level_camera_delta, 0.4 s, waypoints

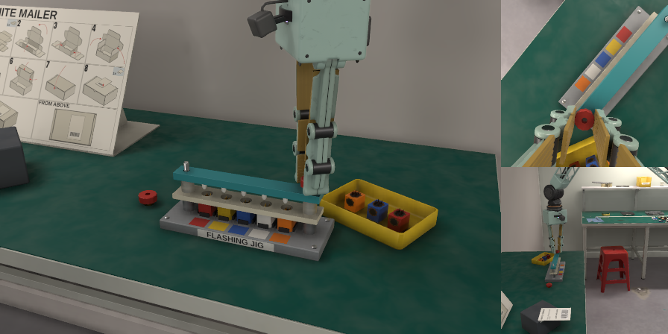R 81 305 643, 0 100 0, -19 0 98, 28. Camera 416, 0 42 91, 100 1 0

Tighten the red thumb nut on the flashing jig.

R500499500500577500490
